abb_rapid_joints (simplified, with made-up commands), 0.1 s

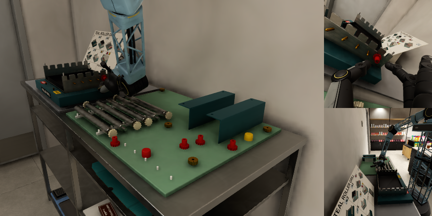R joints 72 107 35 85 31 49 -104, 604 -92 105, 49 86 -17, 75 -31 58, 38, tips 0 -32 176, 30 118 163, 0 30 177, -30 114 166. Torso joints 972. Base. Camera -227 -853 384, 81 47 -36, 50 -86 0
MoveAbsJ [72.2,107.0,35.4,85.0,30.6,48.9,-104.4], v10, fine, tool0;
g_MoveTo 37.8;
Set_thumb [0.0,-31.5,175.6];
Set_index [30.3,117.5,163.3];
Set_middle [0.0,29.5,177.5];
Set_ring [-30.3,114.5,165.7];
Set_torso [971.9];
Set_base [0.0,0.0,0.0];

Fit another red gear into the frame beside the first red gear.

MoveAbsJ [74.9,103.4,33.7,86.6,29.4,49.0,-105.3], v300, fine, tool0;
g_MoveTo 41.5;
Set_thumb [0.0,-33.3,175.5];
Set_index [30.3,123.5,157.8];
Set_middle [0.0,31.0,177.4];
Set_ring [-30.3,118.2,162.3];
